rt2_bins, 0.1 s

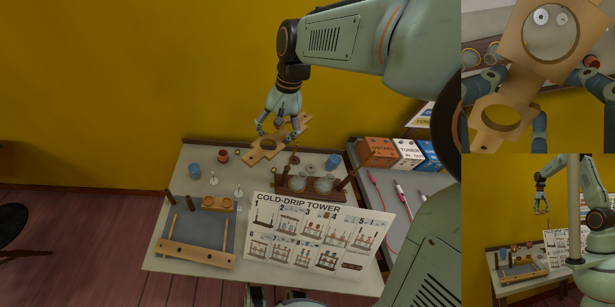R 462 126 1110, 0 1 -100, 67 75 0, 65, tips 0 -44 147, 33 21 147, -32 21 147. Base. Head 6 52. Camera 47 218 1516, 61 6 -79, 10 -99 0

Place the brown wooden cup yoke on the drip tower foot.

0 131 121 128 126 128 115 165 128 128 128 128 128 128 128 128 128 128 128 128 128 128
